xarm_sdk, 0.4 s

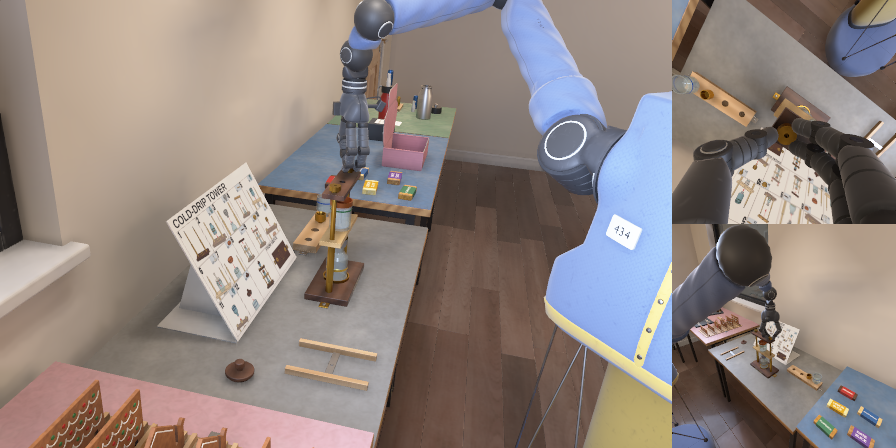R 342 -694 308, 0 0 -100, 18 98 0, 15, tips 0 -19 176, 15 19 177, -15 17 177. Base. Camera 1035 493 744, -45 -80 -40, -88 47 6
arm.set_servo_cartesian([341.6, -694.0, 308.3, -179.9, -0.2, 169.8])
arm.set_gripper_position(84)
arm.move_thumb(0.0, -19.1, 175.8)
arm.move_index(15.2, 19.3, 176.5)
arm.move_middle(-15.2, 17.5, 177.0)
base.move(0.0, 0.0, 0.0)

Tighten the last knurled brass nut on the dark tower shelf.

arm.set_servo_cartesian([339.5, -691.5, 308.1, -179.8, -0.2, 126.2])
arm.set_gripper_position(3)
arm.move_thumb(0.0, -8.9, 172.2)
arm.move_index(15.2, 13.3, 174.8)
arm.move_middle(-15.2, 10.4, 174.3)
